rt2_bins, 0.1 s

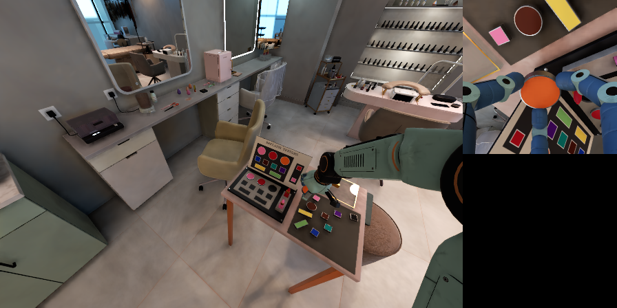R 509 37 119, 31 0 -95, -13 99 -4, 38, tips 0 -26 146, 23 13 146, -24 14 146. Base. Camera 50 235 689, 69 22 -69, 31 -95 0

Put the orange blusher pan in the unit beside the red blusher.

0 133 145 130 129 130 131 213 128 128 128 128 128 128 128 128 128 128 128 128
